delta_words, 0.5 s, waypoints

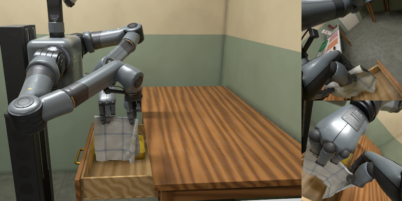R -72 412 1111, 6 100 1, -1 -1 100, 0, tips 17 34 123, 24 52 125, 6 48 125, -14 43 56. L -176 410 1101, 2 100 -1, -16 2 99, 0, tips 16 -34 124, 24 -50 125, 6 -48 125, -14 -43 56. Base. Camera 1376, 0 29 96, 100 -1 0

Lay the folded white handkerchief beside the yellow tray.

R down 117 near 42t504531485i499484492m500485490r500499501 L right 1 down 117 near 43 tipaway 0t505466485i499516493m500516490r500500500 B500500500
